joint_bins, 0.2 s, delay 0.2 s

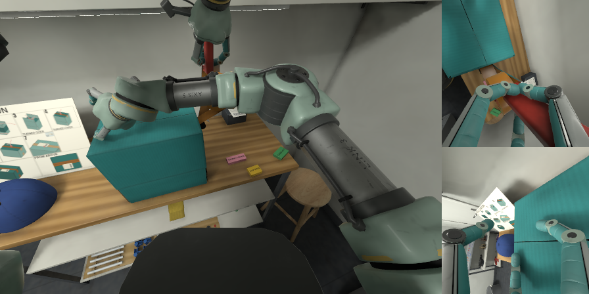R joints 101 -11 -91 87 -143 54 47, 496 332 1106, 46 74 -49, -26 -42 -87, 81, tips 0 -50 146, 41 24 146, -41 25 146. L joints 140 0 -126 70 -90 95 57, 592 45 1228, 45 23 -86, 73 47 50, 15, tips 0 12 143, 5 3 138, -27 -6 146. Torso joints 337. Base. Head 0 45. Camera 107 -1 1374, 71 0 -71, 0 -100 0

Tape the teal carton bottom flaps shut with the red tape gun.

128 128 128 128 128 128 128 160 128 128 128 128 128 128 128 128 128 130 137 131 135 128 122 133 30 128 128 128 128 128 128 128 128 128 128 128 128 128 128 128
